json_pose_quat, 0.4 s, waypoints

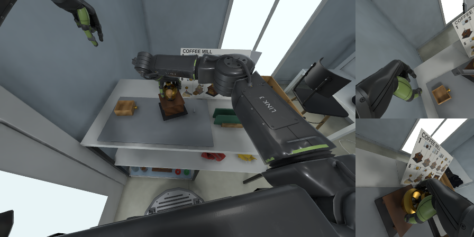R 608 -58 158, 0 -7 -100, 62 -78 5, 70, tips 15 2 124, 21 88 125, 4 87 126, -13 85 122, -28 88 109. L 652 193 395, -1 0 -100, -98 18 1, 19, tips 15 -23 124, 15 -71 125, 6 -44 74, -10 -40 66, -21 -39 60. Base. Camera 99 -12 559, 61 -11 -78, -18 -98 0
{"right": {"position": [0.608, -0.058, 0.158], "rotation": [0.033, 0.943, 0.330, -0.013], "gripper": 0.070, "thumb": [0.015, 0.002, 0.124], "index": [0.021, 0.088, 0.125], "middle": [0.004, 0.087, 0.126], "ring": [-0.013, 0.085, 0.122], "little": [-0.028, 0.088, 0.109]}, "left": {"position": [0.652, 0.193, 0.395], "rotation": [0.003, 0.642, -0.767, -0.002], "gripper": 0.019, "thumb": [0.015, -0.023, 0.124], "index": [0.015, -0.071, 0.125], "middle": [0.006, -0.044, 0.074], "ring": [-0.010, -0.040, 0.066], "little": [-0.021, -0.039, 0.060]}, "base": [0.000, 0.000, 0.000]}

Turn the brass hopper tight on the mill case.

{"right": {"gripper": 0.051, "thumb": [0.018, 0.049, 0.116], "index": [0.020, 0.061, 0.121], "middle": [0.004, 0.074, 0.123], "ring": [-0.012, 0.078, 0.121], "little": [-0.028, 0.083, 0.109]}, "left": {"position": [0.652, 0.193, 0.396], "rotation": [0.004, 0.642, -0.767, 0.000], "thumb": [0.015, -0.024, 0.124], "middle": [0.006, -0.043, 0.074]}, "base": [0.000, 0.000, -0.001]}
